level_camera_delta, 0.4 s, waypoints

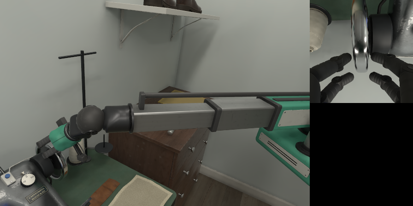R -292 438 549, -64 67 38, -51 0 -86, 30, tips 18 -23 146, 18 23 146, -18 21 145, -18 -21 145. Camera 583, 4 41 91, 99 -11 0

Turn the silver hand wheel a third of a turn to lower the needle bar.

R527493483502500504520t500489500i500510500m500512501r500488501
